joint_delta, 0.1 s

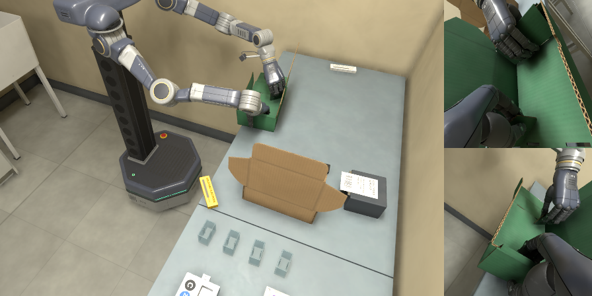R joints 13 71 -50 28 85 -85 -83, 628 -114 902, 0 3 -100, 1 100 3, 26, tips 15 29 123, 21 69 125, 4 71 125, -12 78 122, -28 68 109. L joints 21 65 -64 63 59 -60 -35, 657 78 921, 26 16 -95, -49 87 1, 0, tips 15 -43 123, 20 -55 126, 5 -52 124, -12 -49 120, -24 -49 108. Torso joints 576. Base. Camera 880 -1022 1783, -26 61 -74, 92 40 0

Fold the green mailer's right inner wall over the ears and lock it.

R504494538453536491440482t501509498i499493499m500494499r500498499l500499500 L486494497464515499482500t505464478i499522489m500509495r500502499l496498501 T499 B500500500
